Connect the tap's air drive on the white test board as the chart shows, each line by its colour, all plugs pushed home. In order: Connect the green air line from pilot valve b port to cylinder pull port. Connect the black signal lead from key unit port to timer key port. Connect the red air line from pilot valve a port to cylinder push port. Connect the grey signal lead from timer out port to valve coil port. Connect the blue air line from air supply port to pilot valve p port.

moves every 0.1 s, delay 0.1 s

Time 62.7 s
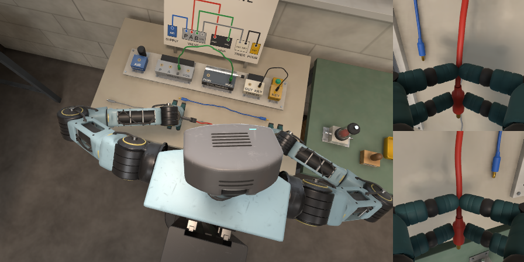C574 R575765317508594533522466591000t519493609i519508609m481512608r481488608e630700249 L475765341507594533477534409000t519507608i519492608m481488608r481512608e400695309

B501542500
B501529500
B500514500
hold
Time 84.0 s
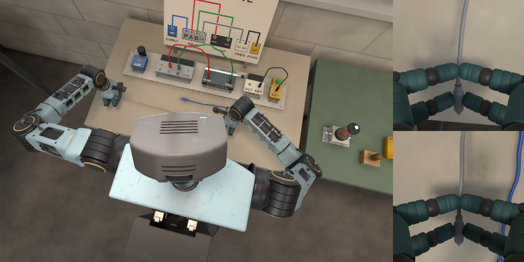C574 R533772335484599506529499596000t519494609i519508609m481512609r481489609e590720274 L409773366515599502483505402000t519507609i519493609m481489609r481511609e373690299

R509478518508508522500 L542479509502491479500
R510481518508508523500 L543481510502491479500i500507495
R511482518508508522500 L544483511502491478500
R512484519509508523500 L544485511502491478500
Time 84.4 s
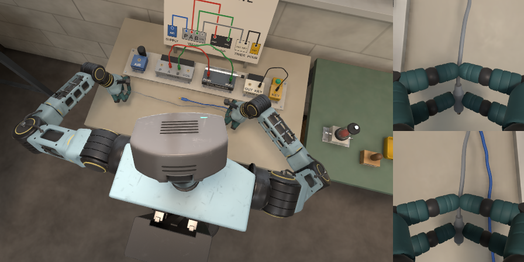C574 R535765341462591516537499593000t519494609i519508609m481512608r481489609e596718268 L422766369536593507495509401000t519507609i519493609m481489609r481511608e374692298

R512486519509508523500 L543487511502490478500
R513488519509508523500 L543488511502490478500
R513489518509508522500 L542489511502490478500
R514490518509509522500 L541490510502491479500
